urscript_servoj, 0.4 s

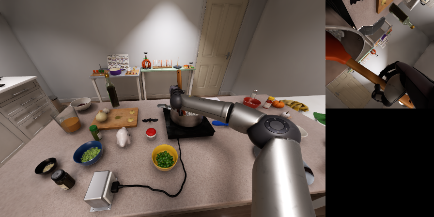R joints 121 33 58 85 -150 -51 12, 710 -173 1180, 67 -72 -18, 73 68 -1, 7, tips 11 25 91, 15 52 91, 5 38 53, -8 37 47. Torso joints 775. Base. Head -6 35. Camera 139 -10 1465, 81 -8 -58, -10 -99 0
servoj([2.1111, 0.5712, 1.0186, 1.4787, -2.6163, -0.8964, 0.2063])
rq_move(234)
set_thumb([0.011, 0.025, 0.091])
set_index([0.015, 0.052, 0.091])
set_middle([0.005, 0.038, 0.053])
set_ring([-0.008, 0.037, 0.047])
set_torso([0.775])
set_base([0.000, 0.000, 0.0000])
set_head([-0.1001, 0.6174])

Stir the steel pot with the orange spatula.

servoj([2.0047, 0.4918, 1.0144, 1.0903, -2.5446, -0.6269, 0.0809])
rq_move(255)
set_thumb([0.016, 0.048, 0.076])
set_index([0.020, 0.029, 0.075])
set_base([0.000, 0.000, 0.0002])
